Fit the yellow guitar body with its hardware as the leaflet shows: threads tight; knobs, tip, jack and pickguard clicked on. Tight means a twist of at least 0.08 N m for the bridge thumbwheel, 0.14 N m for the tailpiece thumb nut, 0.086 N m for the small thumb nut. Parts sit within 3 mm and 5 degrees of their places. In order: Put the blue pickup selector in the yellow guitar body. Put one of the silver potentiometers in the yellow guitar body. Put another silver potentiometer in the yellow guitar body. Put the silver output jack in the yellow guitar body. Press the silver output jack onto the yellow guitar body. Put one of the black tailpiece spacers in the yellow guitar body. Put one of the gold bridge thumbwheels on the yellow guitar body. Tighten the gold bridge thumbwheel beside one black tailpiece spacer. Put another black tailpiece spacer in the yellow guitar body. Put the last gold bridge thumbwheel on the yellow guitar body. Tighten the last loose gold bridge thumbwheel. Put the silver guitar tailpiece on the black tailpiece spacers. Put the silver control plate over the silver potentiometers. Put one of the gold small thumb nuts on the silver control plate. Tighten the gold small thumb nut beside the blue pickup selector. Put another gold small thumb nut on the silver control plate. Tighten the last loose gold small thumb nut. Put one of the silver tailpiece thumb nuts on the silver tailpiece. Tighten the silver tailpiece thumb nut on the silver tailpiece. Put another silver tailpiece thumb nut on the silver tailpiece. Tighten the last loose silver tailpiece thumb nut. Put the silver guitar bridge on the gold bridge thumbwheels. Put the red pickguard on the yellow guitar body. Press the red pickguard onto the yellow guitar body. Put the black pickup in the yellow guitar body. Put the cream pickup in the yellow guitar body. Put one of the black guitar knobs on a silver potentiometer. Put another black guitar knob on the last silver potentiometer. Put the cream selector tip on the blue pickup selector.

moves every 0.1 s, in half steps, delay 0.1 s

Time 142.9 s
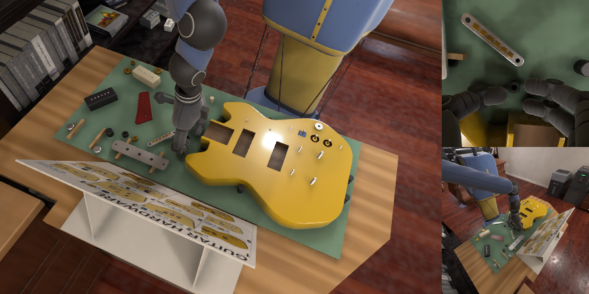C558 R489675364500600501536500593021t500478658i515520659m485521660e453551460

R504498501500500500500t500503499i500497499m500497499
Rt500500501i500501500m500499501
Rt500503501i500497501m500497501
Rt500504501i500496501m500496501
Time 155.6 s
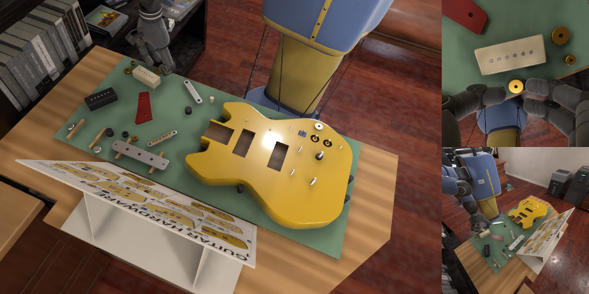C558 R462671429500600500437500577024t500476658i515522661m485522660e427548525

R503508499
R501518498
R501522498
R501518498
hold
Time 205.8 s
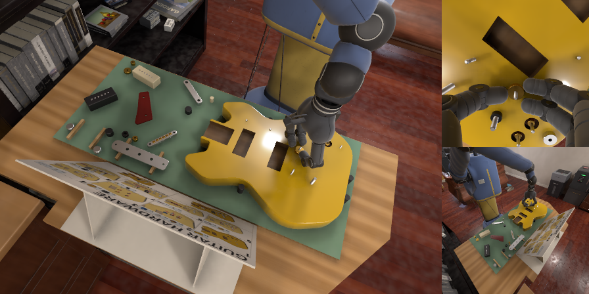C558 R563664351500600500469500595018t500479659i515520661m485519660e503531433

R502504501500404500500
R502502501500440500500
R502498501500478500500
hold
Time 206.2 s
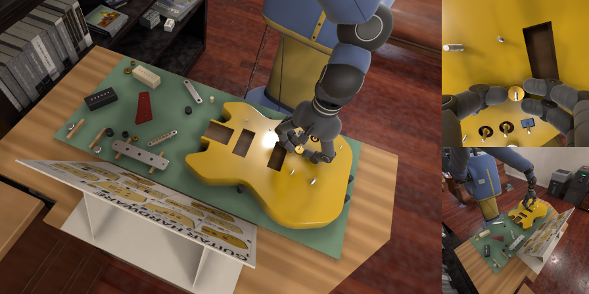C558 R563665351499600499424500565018t500479659i515520661m485519660e509525435

hold
R502498501500502500500t500505500i500494500m500495500
hold
R503498503500502500500t500500499i500494500m500495500
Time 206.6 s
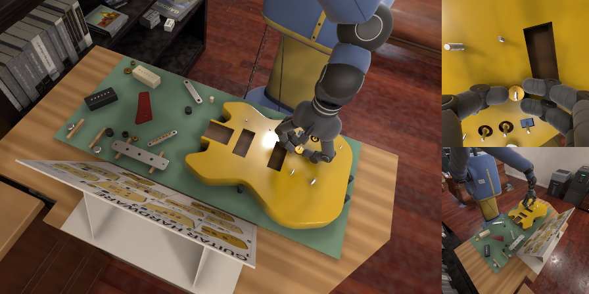C558 R563665351500600499424500565014t500481659i515517661m485517660e509525435

Ri500494500m500499500
R502500505500502500500t500503498i500498498m500498498
R503500503500502500500t500509496i500494496m500494496
Rt500515493i500491494m500490495
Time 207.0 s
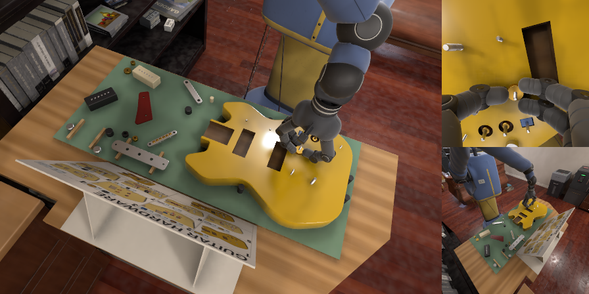C558 R563665351500600499425500566011t500480658i515513661m485515660e509525435

R503498503500502500500t500515492i500489493m500489494
Rt500516492i500488493m500488494
hold
Rt500515492
Ri500487492
R503500503500502500500
R503500503500506500500
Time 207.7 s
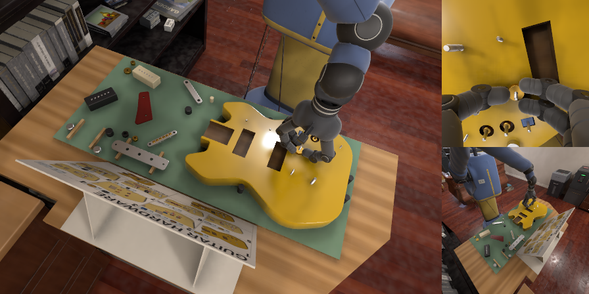C558 R563665351500600499425500567011t500481659i515514661m485515660e508525435

R503500503500518500500
R503500503500532500500e494512494
R503500503500538500500
R503500503500540500500
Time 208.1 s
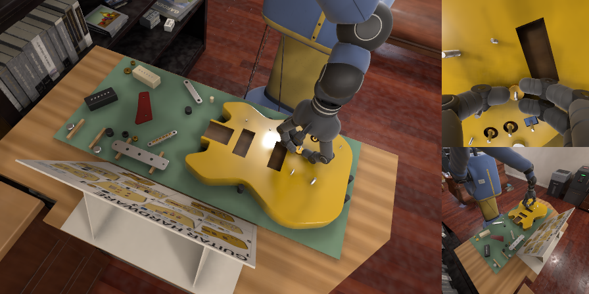C558 R563665351500600499434501575011t500481659i515514661m485515660e507526435

R503500503500542500500
R503500503500540500500
R503500503500540500500
R503500503500540500500
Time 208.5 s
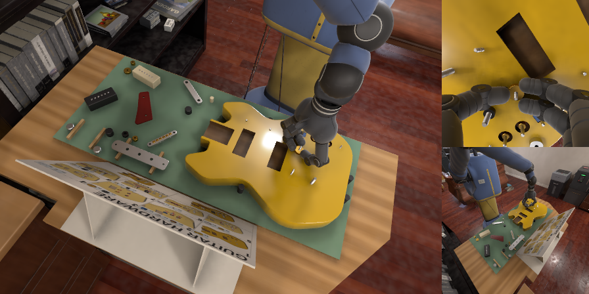C558 R563665351500600499459501591011t500481659i515514661m485515660e504529434

R503500503500542500500
R503500503500542500500
R503500503500540500500
R503500503500540500500e492518493
